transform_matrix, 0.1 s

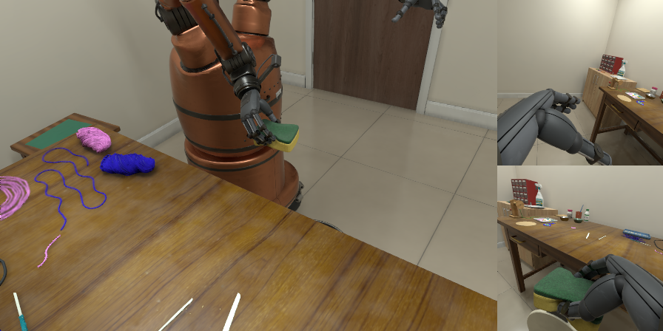R 448 -323 806, 68 8 -73, 23 -97 10, 41, tips 13 9 105, 17 63 106, 4 62 106, -11 59 103. L 602 70 972, 8 -88 -46, -99 -4 -10, 81, tips 13 10 103, 18 -89 104, 3 -89 105, -11 -90 102. Camera 887 -903 1241, -55 60 -58, 78 62 -9
right matrix: 0.700 0.229 0.676 0.448 0.239 -0.968 0.081 -0.323 0.673 0.105 -0.732 0.806; gripper: 0.041; thumb: 0.013 0.009 0.105; index: 0.017 0.063 0.106; middle: 0.004 0.062 0.106; ring: -0.011 0.059 0.103
left matrix: -0.073 -0.994 0.082 0.602 -0.469 -0.038 -0.882 0.070 0.880 -0.103 -0.464 0.972; gripper: 0.081; thumb: 0.013 0.010 0.103; index: 0.018 -0.089 0.104; middle: 0.003 -0.089 0.105; ring: -0.011 -0.090 0.102

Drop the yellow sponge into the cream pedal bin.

right matrix: 0.689 0.271 0.672 0.459 0.261 -0.958 0.119 -0.289 0.677 0.093 -0.730 0.765; gripper: 0.026; thumb: 0.013 0.017 0.104; index: 0.017 0.059 0.105; middle: 0.004 0.061 0.105; ring: -0.010 0.056 0.103
left matrix: -0.074 -0.994 0.082 0.603 -0.469 -0.038 -0.882 0.070 0.880 -0.104 -0.464 0.972
